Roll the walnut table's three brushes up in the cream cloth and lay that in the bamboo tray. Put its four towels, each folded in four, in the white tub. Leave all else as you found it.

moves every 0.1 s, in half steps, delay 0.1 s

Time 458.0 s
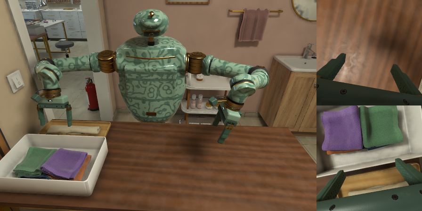C531 R388633433498596474400500506110e354594509 L559630414474596501506500600100e615592471

B499500500
B492500500
B480500500
B465500500
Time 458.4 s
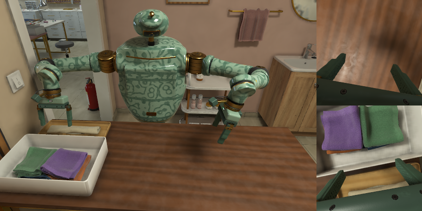C531 R388634434498597474400500506110e354594513 L559630415474596501506500600100e616592475

B453500500
B444500500
L501498503 B440500500
B440500500
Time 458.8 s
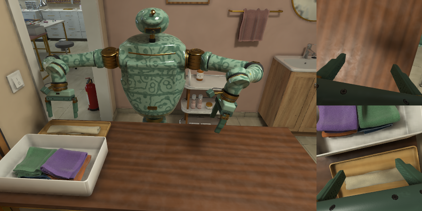C531 R390633456498597474400500506110e355594536 L561630437474596501506500600100e617591497

B444500500
B451500500
B462500500
B476500500
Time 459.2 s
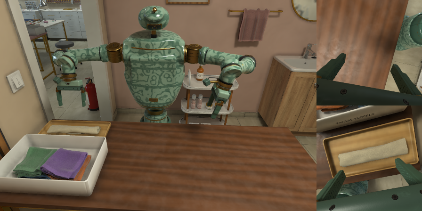C531 R391633479498596474400500506110e357594557 L562630460474596501506501600100e618592519

hold
hold
B500500500
hold
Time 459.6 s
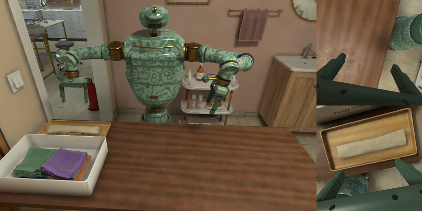C531 R391633482498597474400500506110e357594559 L562630463474596501506500600100e618592521

hold
hold
hold
hold
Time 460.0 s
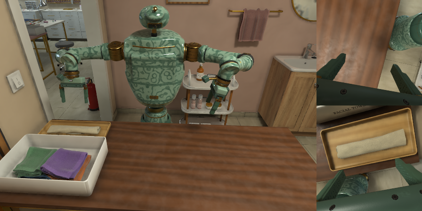C531 R391633483498597474400500506110e357594559 L562630464474596501506500600100e618592521

hold
hold
hold
hold
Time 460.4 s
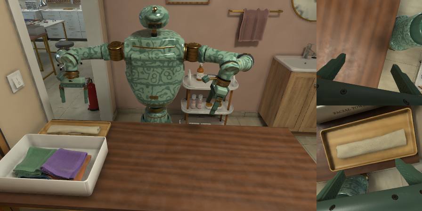C531 R391633483498597474400500506110e357594559 L562630464474596501506500600100e618592521

hold
hold
hold
